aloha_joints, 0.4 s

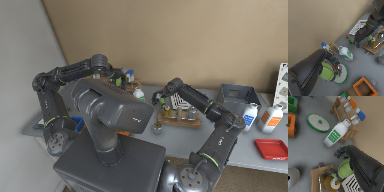R joints 86 26 -79 90 84 -63 3, 520 10 86, 0 -1 -100, 49 87 -1, 47, tips 17 20 124, 24 82 125, 6 82 125, -10 40 65, -22 40 57. L joints 118 53 -80 123 88 -96 69, 406 182 253, 0 -1 -100, -100 0 0, 18, tips 16 -28 124, 23 -61 125, 6 -61 125, -10 -43 56, -22 -41 51. Torso joints 275. Base. Camera -157 -188 716, 72 32 -61, 36 -93 -5
[2.065, 0.929, -1.389, 2.147, 1.532, -1.667, 1.210, 0.18, 0.016, -0.028, 0.124, 0.023, -0.061, 0.125, 0.006, -0.061, 0.125, -0.010, -0.043, 0.056, -0.022, -0.041, 0.051, 1.500, 0.447, -1.373, 1.572, 1.464, -1.101, 0.056, 0.49, 0.017, 0.020, 0.124, 0.024, 0.082, 0.125, 0.006, 0.082, 0.125, -0.010, 0.040, 0.065, -0.022, 0.040, 0.057, 0.275, 0.000, 0.000, 0.000]

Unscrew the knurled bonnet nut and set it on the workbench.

[2.061, 0.927, -1.392, 2.142, 1.527, -1.663, 1.207, 0.03, 0.017, -0.046, 0.119, 0.022, -0.050, 0.122, 0.006, -0.053, 0.121, -0.011, -0.043, 0.056, -0.021, -0.041, 0.051, 1.496, 0.538, -1.379, 1.619, 1.496, -1.089, 0.018, 0.61, 0.020, 0.009, 0.124, 0.024, 0.082, 0.125, 0.006, 0.082, 0.125, -0.010, 0.040, 0.066, -0.022, 0.040, 0.059, 0.275, 0.000, 0.000, -0.001]
